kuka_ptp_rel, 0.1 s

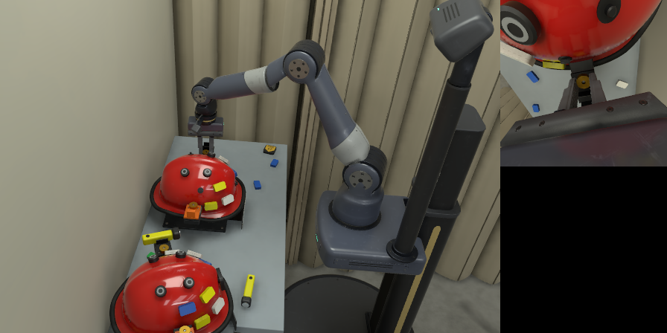R joints 18 42 72 0 66 67, 551 -160 153, 0 1 -100, 100 8 0, 22. Torso joints 495. Base. Camera 362 1166 1125, 2 -79 -61, -100 -7 5

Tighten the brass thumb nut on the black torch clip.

PTP_REL {A1 -0.06, A2 -0.08, A3 0.14, A4 -0.15, A5 -0.20, A6 11.64}
GRIP(0.0)
